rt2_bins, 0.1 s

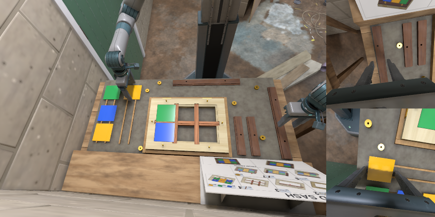R 354 -504 58, 0 0 -100, 100 0 0, 110. L 562 270 92, 0 0 -100, -1 -100 0, 49. Base. Camera 880 -162 881, -44 -15 -89, -8 99 -13

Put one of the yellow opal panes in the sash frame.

0 128 128 125 128 128 128 36 128 128 128 128 128 128 158 128 128 128
